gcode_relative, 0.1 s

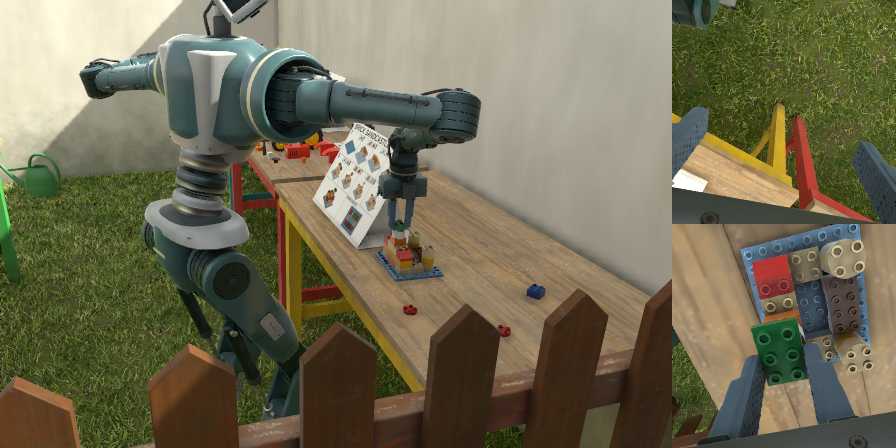R 377 -221 126, 0 1 -100, 91 -42 -1, 31. L 199 432 283, 0 0 -100, -1 100 0, 110. Base. Camera -590 -1148 653, 59 72 -37, 78 -63 2

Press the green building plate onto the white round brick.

T1 G91 G1 X0.0 Y0.0 Z0.0 A0.0 B0.0 C0.0 S0.3
